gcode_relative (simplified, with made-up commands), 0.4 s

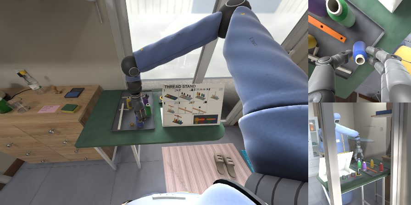R 597 -5 94, 0 1 -100, -93 -37 0, 36, tips 0 -31 177, 15 27 179, -15 29 178. Base. Camera 138 -20 637, 72 -14 -68, -19 -98 0

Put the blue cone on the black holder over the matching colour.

G91 G1 X0.3 Y0.1 Z2.0 A0.0 B0.0 C0.0 S19.1
M100 (thumb) 0.0 11.4 -4.7
M100 (index) 0.0 -7.9 -2.4
M100 (middle) 0.0 -6.9 -2.8
